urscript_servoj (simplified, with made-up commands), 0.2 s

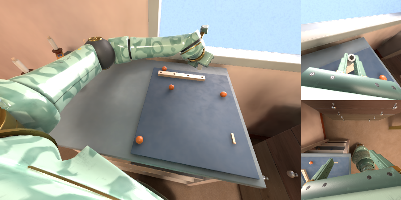R joints 153 73 -113 116 -117 137 -130, 390 -363 257, 0 1 -100, -84 -54 0, 110. L joints 91 24 -82 82 -156 66 34, 718 70 104, 73 -21 -64, -28 -96 0, 19. Torso joints 246. Base. Head 30 52. Camera 171 37 433, 53 31 -79, 50 -87 0
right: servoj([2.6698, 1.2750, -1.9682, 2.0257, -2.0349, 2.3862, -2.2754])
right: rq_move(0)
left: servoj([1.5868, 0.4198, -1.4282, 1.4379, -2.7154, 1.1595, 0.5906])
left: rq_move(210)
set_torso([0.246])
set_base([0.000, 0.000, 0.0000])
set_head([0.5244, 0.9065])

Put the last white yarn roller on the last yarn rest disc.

right: servoj([2.6706, 1.2749, -1.9685, 2.0265, -2.0361, 2.3871, -2.2755])
left: servoj([1.5987, 0.5792, -1.4150, 1.6030, -2.7110, 1.2182, 0.6018])
left: rq_move(234)
